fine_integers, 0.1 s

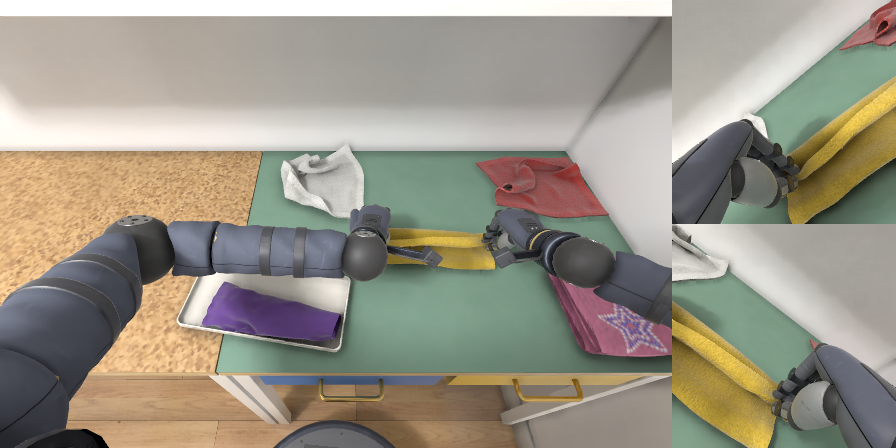R 546 -282 837, 25 9 -96, 96 13 26, 0, tips 13 38 125, 19 52 126, 4 50 126, -13 47 121, -27 49 109. L 534 -49 837, 25 -8 -96, -96 7 -26, 0, tips 16 -38 125, 24 -50 126, 4 -48 125, -12 -47 121, -28 -49 109. Base. Head 5 52. Camera 125 6 1402, 61 5 -79, 9 -100 0
54643,-28222,83678,19563,22651,3495,0,1346,3751,12521,1905,5225,12605,392,5000,12553,-1259,4714,12114,-2717,4889,10874,53373,-4879,83697,-20214,21957,-3457,0,1558,-3805,12470,2406,-4983,12560,413,-4850,12493,-1204,-4724,12126,-2780,-4927,10874,0,0,0,863,9064

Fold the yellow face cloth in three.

54644,-28339,83725,19584,22583,3517,0,1752,6175,11554,1929,3708,12018,452,4382,12226,-1259,4708,12115,-2726,4891,10873,53354,-4887,83689,-20177,21925,-3463,0,1730,-5947,11619,1960,-3687,11983,459,-4333,12212,-1204,-4717,12127,-2773,-4914,10868,-4,0,-2,854,9059
